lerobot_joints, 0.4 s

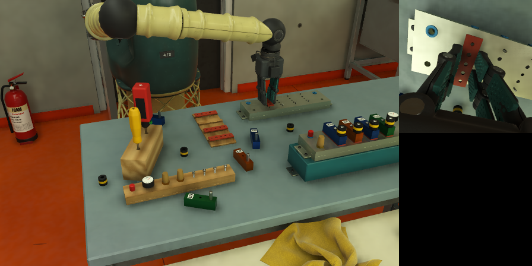R joints 107 2 79 101 105 77 -83, 562 267 60, -1 0 -100, 3 100 0, 21. Torso joints 555. Base. Camera 1681 -320 677, -82 25 -52, 30 95 -2
{"j1.pos": 106.7, "j2.pos": 2.2, "j3.pos": 79.4, "j4.pos": 100.6, "j5.pos": 105.2, "j6.pos": 77.4, "j7.pos": -83.2, "grip.pos": 19, "t1.pos": 555.2, "forward.pos": 0.0, "left.pos": 0.0, "turn_left.pos": 0.0}

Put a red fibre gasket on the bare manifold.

{"j1.pos": 106.0, "j2.pos": 2.1, "j3.pos": 78.6, "j4.pos": 100.9, "j5.pos": 104.3, "j6.pos": 76.6, "j7.pos": -82.9, "grip.pos": 0, "t1.pos": 555.2, "forward.pos": 0.0, "left.pos": 0.0, "turn_left.pos": 0.0}
